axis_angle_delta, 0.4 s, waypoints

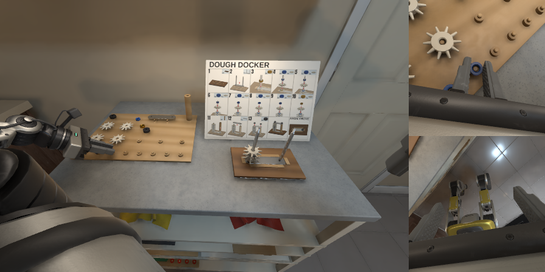R 319 -121 288, 0 0 -100, 0 -100 0, 110. L 233 546 31, 66 -25 -71, -35 -94 0, 19. Base. Head 35 40. Camera 110 49 415, 63 44 -64, 57 -82 0

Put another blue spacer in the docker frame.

right position: 0.0 0.0 0.0
left position: 0.0 -0.1 1.5; gripper: 1.2
base: 0.0 0.0 0.0
